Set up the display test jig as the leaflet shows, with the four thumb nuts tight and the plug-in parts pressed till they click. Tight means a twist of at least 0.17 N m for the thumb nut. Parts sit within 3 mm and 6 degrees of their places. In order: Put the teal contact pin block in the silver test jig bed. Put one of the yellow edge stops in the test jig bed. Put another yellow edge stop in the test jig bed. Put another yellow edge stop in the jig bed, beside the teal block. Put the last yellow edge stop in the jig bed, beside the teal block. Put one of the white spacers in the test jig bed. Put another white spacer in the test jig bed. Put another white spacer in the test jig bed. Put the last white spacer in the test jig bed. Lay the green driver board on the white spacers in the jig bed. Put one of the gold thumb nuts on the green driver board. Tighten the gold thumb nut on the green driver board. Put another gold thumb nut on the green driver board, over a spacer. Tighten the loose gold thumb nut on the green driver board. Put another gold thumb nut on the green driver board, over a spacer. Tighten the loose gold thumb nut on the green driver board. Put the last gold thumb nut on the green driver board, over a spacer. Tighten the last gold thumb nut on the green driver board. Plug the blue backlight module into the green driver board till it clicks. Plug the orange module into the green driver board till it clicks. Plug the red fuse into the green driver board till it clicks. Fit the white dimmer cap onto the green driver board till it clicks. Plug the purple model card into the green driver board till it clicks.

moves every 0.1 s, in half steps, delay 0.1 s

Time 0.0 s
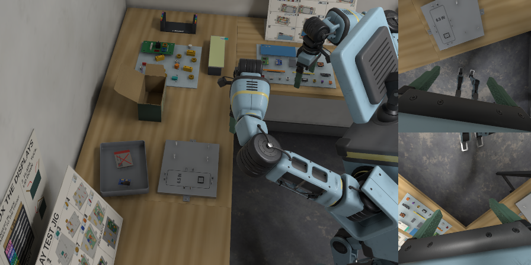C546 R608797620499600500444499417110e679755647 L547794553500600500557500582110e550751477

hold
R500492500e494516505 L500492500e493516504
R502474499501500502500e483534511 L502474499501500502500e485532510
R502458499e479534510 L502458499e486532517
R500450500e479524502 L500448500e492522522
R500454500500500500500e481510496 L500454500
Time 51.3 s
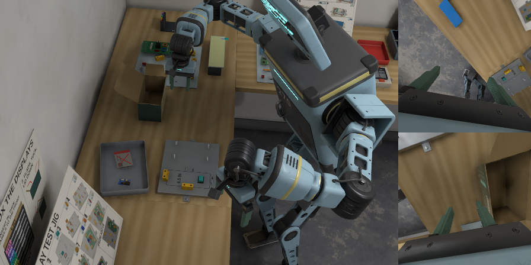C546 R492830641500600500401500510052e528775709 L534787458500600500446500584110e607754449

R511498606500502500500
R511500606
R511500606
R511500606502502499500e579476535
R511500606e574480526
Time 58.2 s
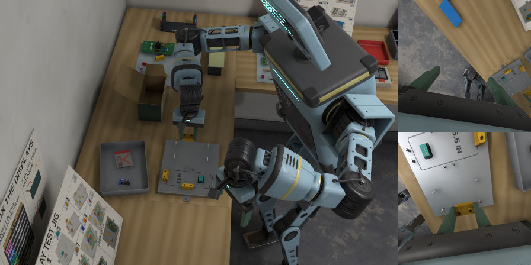C546 R502840571500600501400500506039e498785644 L534787458500600500446500584110e607754449

R509518406
R508534425500498500500
R504540455
R501540483
R500526497
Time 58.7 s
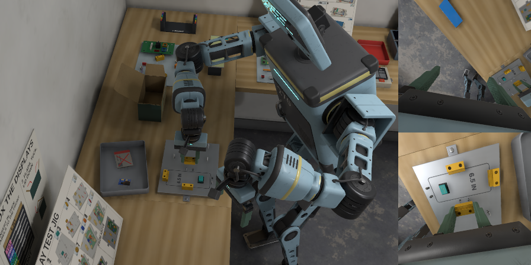C546 R503847551500600501400500505039e500789627 L534787458500600500446500584110e608754449

hold
R500500500
hold
hold
R498502501
R500504500
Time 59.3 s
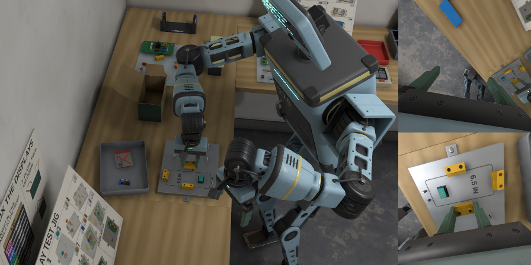C546 R503849551500600501400500505039e501790627 L534787458500600500446500584110e608754449

R500506500
R500506500
R501508502
R501510502
R500512500
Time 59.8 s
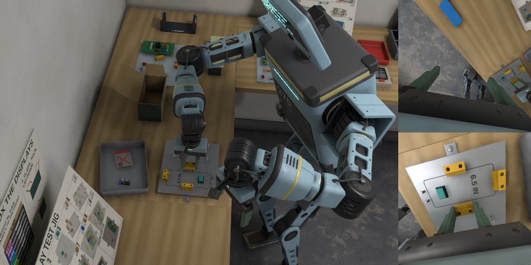C546 R504851551499600501400499505039e501791627 L534787458500600500446500584110e608754449

R500512500
R502510499
R500510500
R500510500
R500512500
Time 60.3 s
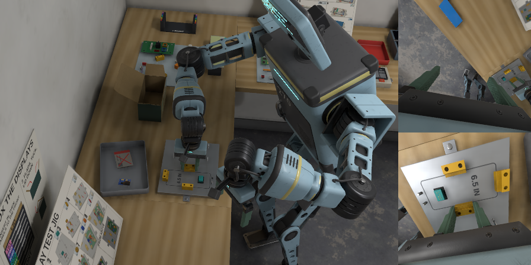C546 R504854551500600501400500505039e501792627 L534787458500600500446500584110e608754449

R500510500
R500510500
R500514500
R500518500
R499500498
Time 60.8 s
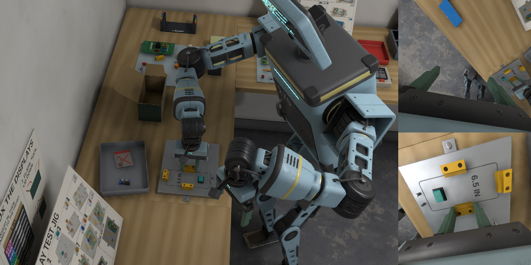C546 R504855551499600500400499505039e502792627 L534786459500600500446500584110e608754449

R500500500
hold
hold
hold
hold
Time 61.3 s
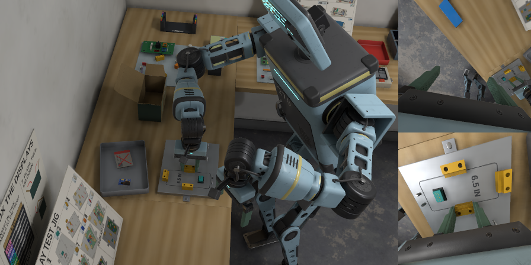C546 R504855551499600501400499505039e501792627 L534787458500600500446500584110e608754449

R500500500500500500510
R500502500502500499508
hold
R500500500
hold
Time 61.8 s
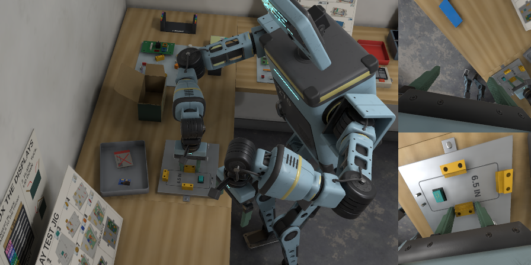C546 R504855551500600501400500505047e502793626 L534787458500600500446500584110e608754449

R500484500
R500462500500498500500
R498436501
R500416500500496500503
R499402498500494500500
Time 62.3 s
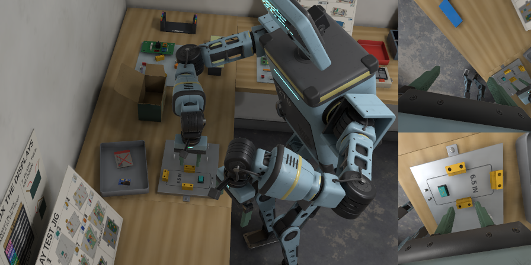C546 R503843551500600501400500503050e500786627 L534787458500600500446500584110e608754449

R499396498500492500500
R497394503500494500500
R498394507500494500500
R493406526500494500500
R487422556500492500500e492452549
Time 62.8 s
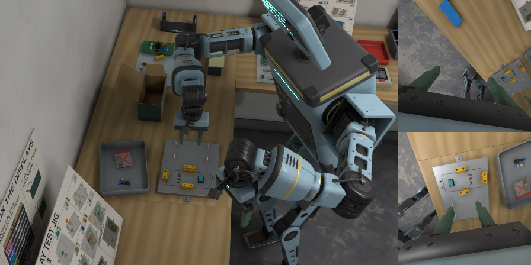C546 R503815553499600500400499497050e498772629 L534787458500600500446500584110e608754449

R480448582502494499500e492450580
R478474597502494499500e495468593
R476494604502494499500e500494602
R476500604500494500500e507504604
R474498603500494500500
